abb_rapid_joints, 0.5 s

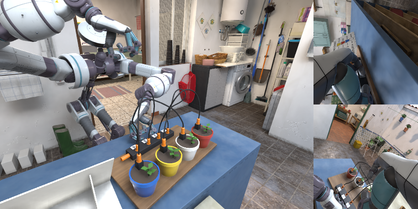R joints -4 115 71 109 98 -66 27, 707 -287 383, 18 6 -98, 92 33 19, 21, tips 24 29 133, 25 87 135, 8 54 93. L joints 118 16 -88 97 48 -39 -22, 798 -269 29, 75 -16 -64, 21 98 0, 16, tips 24 -32 133, 26 -84 135, 9 -54 93. Torso joints 285. Base. Camera 1167 -744 455, -51 76 -39, 83 56 0
T_ROB_R: MoveAbsJ [-4.2,114.9,71.5,109.3,97.8,-65.5,26.8], vmax, fine, tool0;
T_ROB_R: g_MoveTo 21.3;
T_ROB_R: Set_thumb [24.1,29.2,133.1];
T_ROB_R: Set_index [25.1,87.3,134.7];
T_ROB_R: Set_middle [8.3,54.3,93.0];
T_ROB_L: MoveAbsJ [118.0,15.8,-88.2,96.8,48.1,-38.7,-22.4], vmax, fine, tool0;
T_ROB_L: g_MoveTo 16.1;
T_ROB_L: Set_thumb [23.8,-32.4,133.0];
T_ROB_L: Set_index [25.7,-84.0,134.9];
T_ROB_L: Set_middle [8.6,-54.0,92.7];
Set_torso [285.0];
Set_base [0.0,0.0,0.0];

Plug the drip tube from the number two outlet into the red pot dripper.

T_ROB_R: MoveAbsJ [-4.4,114.9,71.4,109.3,97.7,-65.3,26.8], vmax, fine, tool0;
T_ROB_R: g_MoveTo 21.7;
T_ROB_R: Set_thumb [24.5,28.3,133.3];
T_ROB_R: Set_index [24.7,87.2,134.7];
T_ROB_R: Set_middle [8.1,54.2,93.4];
T_ROB_L: MoveAbsJ [119.5,15.9,-90.0,94.0,52.0,-35.3,-25.6], vmax, fine, tool0;
T_ROB_L: g_MoveTo 16.3;
T_ROB_L: Set_thumb [23.8,-32.2,133.0];
T_ROB_L: Set_index [24.9,-83.9,134.8];
T_ROB_L: Set_middle [8.6,-54.0,92.8];
Set_torso [286.2];
Set_base [0.1,0.0,0.0];
